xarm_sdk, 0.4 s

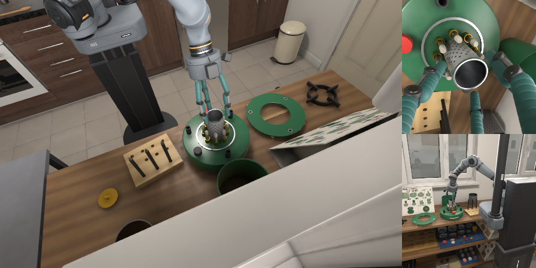R 608 288 182, 35 0 -94, 47 86 17, 74. Base. Camera 1011 122 687, -56 15 -82, 38 92 -9
arm.set_servo_cartesian([607.7, 288.0, 182.2, 169.4, 17.6, 148.0])
arm.set_gripper_position(489)
base.move(0.0, 0.0, 0.0)

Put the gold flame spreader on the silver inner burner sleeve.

arm.set_servo_cartesian([606.8, 287.8, 224.3, 169.5, 17.5, 148.0])
base.move(0.0, -0.1, 0.0)
